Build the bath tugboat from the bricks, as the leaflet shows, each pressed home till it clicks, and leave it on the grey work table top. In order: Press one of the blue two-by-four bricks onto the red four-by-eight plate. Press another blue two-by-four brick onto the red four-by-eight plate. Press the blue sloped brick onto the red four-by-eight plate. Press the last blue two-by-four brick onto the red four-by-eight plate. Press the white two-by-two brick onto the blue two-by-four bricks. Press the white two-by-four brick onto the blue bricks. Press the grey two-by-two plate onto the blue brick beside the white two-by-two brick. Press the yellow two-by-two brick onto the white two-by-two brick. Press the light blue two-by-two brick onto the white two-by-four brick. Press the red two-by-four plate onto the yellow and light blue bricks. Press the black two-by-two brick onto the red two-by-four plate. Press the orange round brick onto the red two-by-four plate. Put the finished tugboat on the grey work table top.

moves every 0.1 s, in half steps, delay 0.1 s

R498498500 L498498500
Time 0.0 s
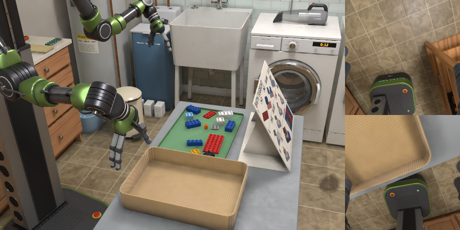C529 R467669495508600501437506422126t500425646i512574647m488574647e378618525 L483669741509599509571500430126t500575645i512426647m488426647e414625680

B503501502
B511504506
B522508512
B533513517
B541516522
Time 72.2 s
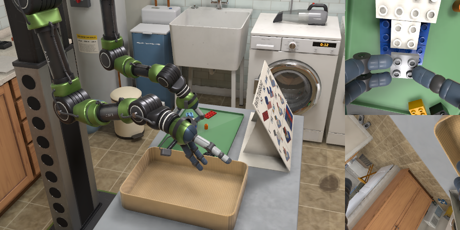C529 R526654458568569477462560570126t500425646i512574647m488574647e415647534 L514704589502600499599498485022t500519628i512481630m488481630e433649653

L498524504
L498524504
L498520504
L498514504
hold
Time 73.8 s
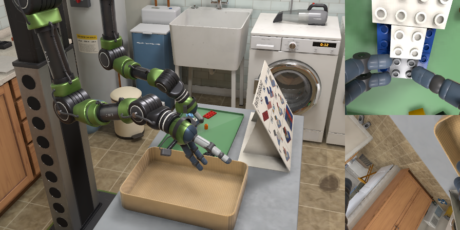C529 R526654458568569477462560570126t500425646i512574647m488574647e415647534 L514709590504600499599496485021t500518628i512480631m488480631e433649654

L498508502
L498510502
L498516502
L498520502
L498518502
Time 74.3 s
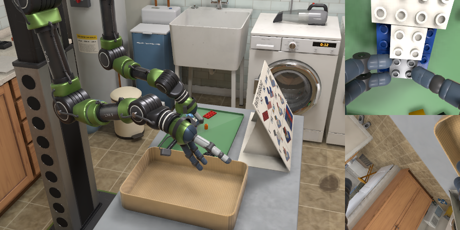C529 R526653458568569477462560570126t500425646i512574647m488574647e415647534 L514710590504600499599496485022t500518628i512480631m488480631e433649654

hold
hold
hold
L498506502
L498500502t500488494i500510496m500510496
L498498502t500496498i500504499m500504499
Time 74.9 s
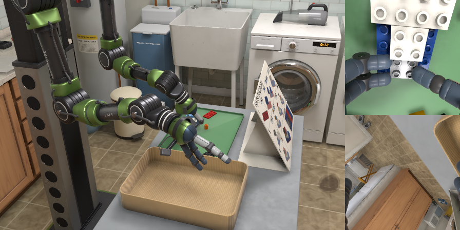C529 R526654458568569477462560570126t500425646i512574647m488574647e415647534 L514710590504600499599496485022t500519628i512480630m488480630e433649653

Lt500501500i500499500m500499500
Lt500502500i500498500m500498500
Lt500504500i500496500m500496500
hold
Li500497500
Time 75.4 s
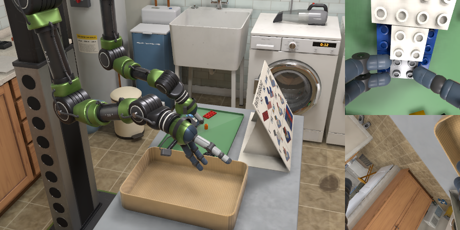C529 R526653458568569477462560570126t500425646i512574647m488574647e415647534 L514710590503600499599496485026t500521628i512478630m488478630e433649654

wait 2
L500498500
L500494500
L500482502
L498466502t500501500m500499500
L498446502t500502501
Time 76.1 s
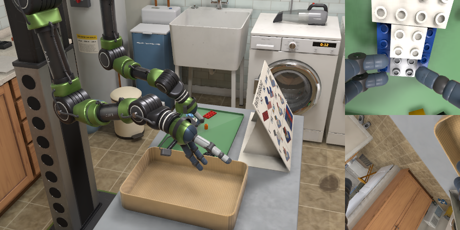C529 R526654458568569477462560570126t500425646i512574647m488574647e415647534 L514707590504600499599496485030t500523628i512476630m488477630e433649654

L498434502
L498446502
Li500499501
hold
L500496500
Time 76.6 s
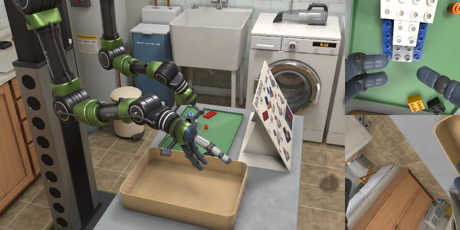C529 R526654458568569477462560570126t500425646i512574647m488574647e415647534 L513699590504600499599496485032t500525629i512476631m488476630e433649654

hold
hold
Lt500503503i500498502m500498503
Lt500514511i500488510m500488510
Lt500531517i500470516m500470517
Lt500542514i500462514m500462514
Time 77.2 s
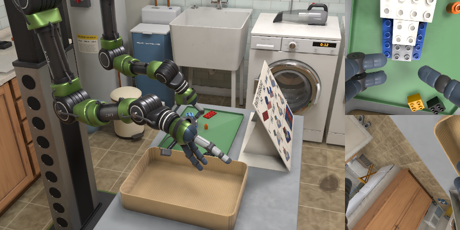C529 R526654458568569477462560570126t500425646i512574647m488574647e415647534 L514699590504600499599496485047t500533636i512469637m488469637e433649654

Lt500535506i500467507m500467507
hold
Lt500509498i500489498m500488498
Lm500494499
Li500496499m500496499
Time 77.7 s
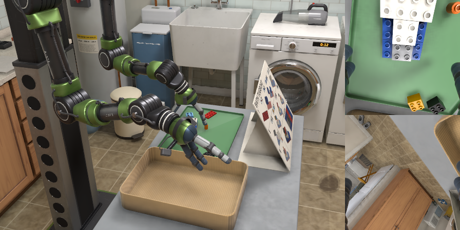C529 R526654458568569477462560570126t500425646i512574647m488574647e415647534 L514699589504600499599496485126t500574646i512429647m488429647e433649654

L501492492500496500500t500491500i500508500m500509500
L502480474500490500500t500488500i500512500m500512500
L509472443500478502500t500488500i500511500m500511500
L517470407500466502500t500489499i500510499m500510499
L521476377500454504500t500489500i500511500m500511500
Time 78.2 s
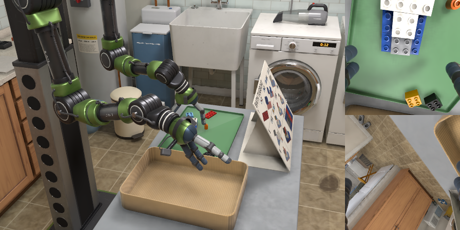C529 R526653459568569477462560570126t500425646i512574647m488574647e415647534 L514696584503600499600497492107t500562646i512439647m488439647e438649648

L525484358500448504500t500488500i500511500m500511500
L525494362500448504500t500488500i500512500m500511500
L521504379500454504500t500488500i500512500m500511500
L514508413500466502500t500488500i500512500m500511500
L506506452t500488500i500512500m500512500
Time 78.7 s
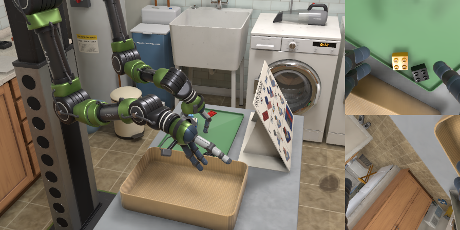C529 R526654458568569477462560570126t500425646i512574647m488574647e415647534 L519695559500600500597500525072t500545645i512456647m488455647e454643624

Lt500488500i500512500m500512500
Lt500495500i500506500m500511500
Lt500495500i500505500m500505500
L500498500500500500500
Lt500488497i500509498m500507498
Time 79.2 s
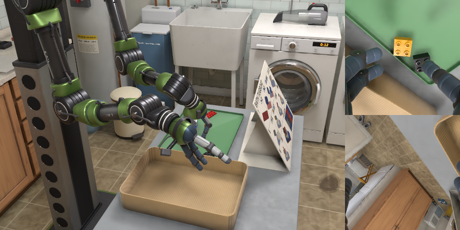C529 R526653458568569477462560570126t500425646i512574647m488574647e415647534 L520695554500600500595500530048t500533646i512468647m488469647e455642621

Lt500496499i500503499m500504499
L498502502t500501500i500501500m500501500
L498514504
L498528504
L500542504
